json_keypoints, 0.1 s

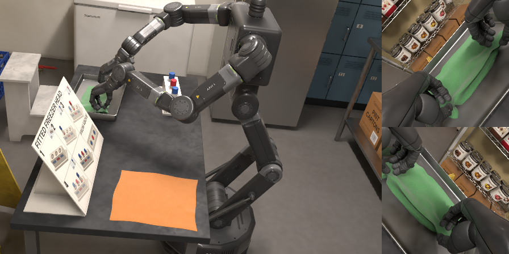R 572 -98 33, -5 -2 -100, 97 24 -5, 13, tips 15 33 124, 21 61 125, 4 61 125, -13 61 122, -28 63 109. L 577 79 33, -5 2 -100, -94 35 5, 4, tips 16 -39 122, 21 -57 124, 4 -59 124, -13 -58 121, -28 -60 109. Base. Camera 388 1679 1033, -11 -83 -55, -99 3 14
{"right": {"points": [578.1, -95.6, 152.9, 556.7, -101.5, 33.9, 588.3, -93.6, 32.2], "thumb": [15.4, 33.1, 124.4], "index": [21.3, 60.6, 124.7], "middle": [3.8, 60.8, 124.7], "ring": [-12.6, 61.4, 121.8], "little": [-27.9, 63.4, 109.0]}, "left": {"points": [583.0, 76.2, 152.4, 565.7, 83.2, 33.2, 588.5, 74.8, 31.9], "thumb": [15.7, -38.8, 122.3], "index": [20.7, -56.8, 124.0], "middle": [3.7, -59.5, 124.4], "ring": [-12.6, -58.1, 121.4], "little": [-28.0, -60.1, 109.2]}, "base": [0.0, 0.0, 0.000]}

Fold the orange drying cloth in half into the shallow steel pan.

{"right": {"points": [568.1, -94.8, 147.5, 546.5, -100.6, 28.4, 578.0, -92.7, 26.8], "thumb": [15.3, 33.6, 124.0], "index": [21.3, 61.1, 124.7], "middle": [3.8, 61.1, 124.6], "ring": [-12.6, 62.1, 121.8], "little": [-27.8, 63.3, 109.0]}, "left": {"points": [573.5, 76.7, 147.0, 552.4, 85.1, 28.0, 583.3, 73.7, 26.3], "thumb": [15.3, -32.9, 123.9], "index": [21.2, -61.0, 125.2], "middle": [3.7, -60.4, 125.1], "ring": [-12.6, -61.5, 121.8], "little": [-27.9, -63.7, 109.1]}, "base": [0.0, -0.1, 0.000]}
